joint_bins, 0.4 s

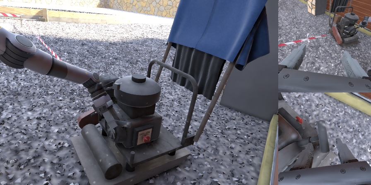R joints 44 33 -53 32 16 -61 -110, 503 -584 327, 7 -65 -76, -83 -46 31, 58. L joints -9 51 35 94 111 -81 116, 414 448 629, 59 -70 -39, -77 -63 -3, 94. Torso joints 19. Camera -36 -1042 797, 76 50 -41, 59 -80 11

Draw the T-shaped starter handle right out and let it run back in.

128 128 128 128 128 128 128 0 128 128 128 128 128 128 128 255 128
